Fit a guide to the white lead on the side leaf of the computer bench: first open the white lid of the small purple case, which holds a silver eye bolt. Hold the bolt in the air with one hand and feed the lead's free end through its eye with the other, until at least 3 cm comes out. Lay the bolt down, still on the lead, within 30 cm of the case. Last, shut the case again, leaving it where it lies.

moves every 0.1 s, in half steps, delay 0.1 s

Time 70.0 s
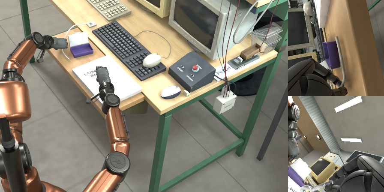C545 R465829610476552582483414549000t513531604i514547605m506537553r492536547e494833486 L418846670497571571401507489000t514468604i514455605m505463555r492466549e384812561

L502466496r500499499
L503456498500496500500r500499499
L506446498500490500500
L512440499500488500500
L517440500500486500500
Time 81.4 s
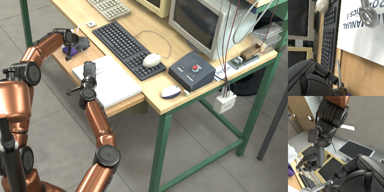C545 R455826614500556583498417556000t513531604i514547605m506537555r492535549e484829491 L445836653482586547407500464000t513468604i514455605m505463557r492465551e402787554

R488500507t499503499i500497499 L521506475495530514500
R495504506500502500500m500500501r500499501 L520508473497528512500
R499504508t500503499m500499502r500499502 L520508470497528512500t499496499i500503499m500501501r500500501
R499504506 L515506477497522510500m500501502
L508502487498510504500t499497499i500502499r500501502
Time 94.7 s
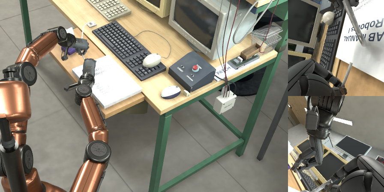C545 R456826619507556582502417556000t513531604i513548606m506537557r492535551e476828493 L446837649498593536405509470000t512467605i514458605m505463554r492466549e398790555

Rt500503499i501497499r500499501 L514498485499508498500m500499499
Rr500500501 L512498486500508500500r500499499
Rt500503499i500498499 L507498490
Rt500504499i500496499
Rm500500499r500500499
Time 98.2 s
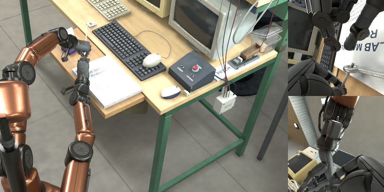C545 R448828624504536593494407536000t513531605i513547605m505536561r492534554e459833496 L449837645500593536403509476000t512466605i514457605m505462553r492464547e397789554

R494510492495500484500m500500501r500500501 Li503516493
R495510494495500484500
R495510496497498485500
hold
R500500497499500498500
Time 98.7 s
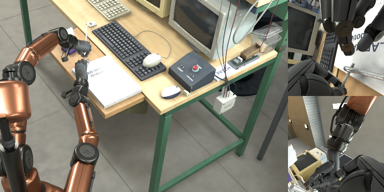C545 R447831623509539592481410540000t513531604i513548605m505536562r492534556e464835495 L449837645500593536403509476000t512467605i514458605m505462553r492464547e397789554

hold
hold
R497494485499500486500t500493501i499507500
R493496473499502468500e558492492
R495500469498502464500e559482489
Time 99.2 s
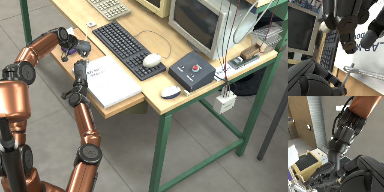C545 R446831622511539592477411540001t513530604i513549605m505536562r492534556e468835495 L449837645500593536403510476000t512467605i514458605m505462553r492464547e397789554

R493504470497500465500t500497500
R490504473497500465500
R489504475498502464500
R489506481498502464500
R488504487498500464500
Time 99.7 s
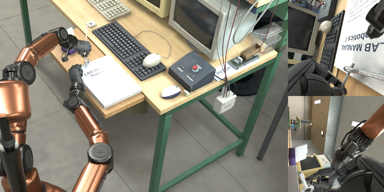C545 R445833614526534590447427543009t513524605i513555605m505536562r492534556e480830492 L449837645500593536403510476000t512466605i514458605m505462553r492464547e397789554

R486504491498500464500
R485506493497502465500 L501498494
R486508495497502465500 L496498495
R485506496498500464500 L492498496
R486508498498500464500 L491498494
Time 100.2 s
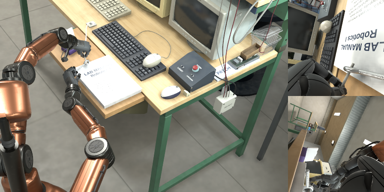C545 R441835612537525589426450545010t513524605i513555605m505536562r492534556e479822492 L448837645500593536403510476000t512466605i514458605m505462553r492464547e397789554

R486510501498502467500 L491498494
R486510501498502467500 L490498497
R486510501498502464500 L490500497
R487512502498502464500 L489500495
R488512504497502465500 L489498495
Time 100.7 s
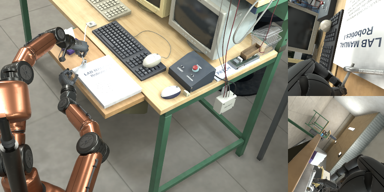C545 R438838613544513589414478546010t513524605i513555605m505536562r492534556e473816493 L446838646500593536403510476000t512466605i514458605m505462553r492464547e395788554

R489514505497500465500 L490498497
R489516505498500464500 L490498497
R492516506498502464500 L490500497
R492516509498502464500 L489500495
R492516509497502465500
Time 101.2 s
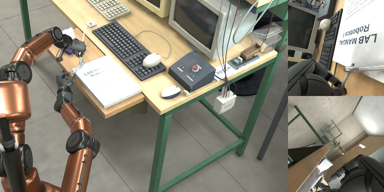C545 R436842615547499588412509547010t513524605i513555605m505536562r492534556e463814494 L443838646500593536403510476000t512466605i514458605m505462553r492464547e393788554

R494518509497502465500
R494516509498500464500
R493516508499500468500
R495508504499502481500
hold
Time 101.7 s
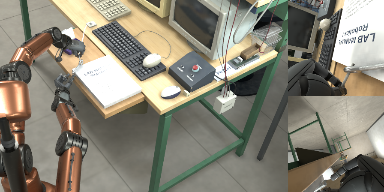C545 R434846618545486588420537547010t513524605i513555605m505536562r492534556e453817495 L442838646500593535403510476000t512466605i514458605m505462553r492464547e393788554

hold
hold
hold
hold
R504498505t500501500i500499500
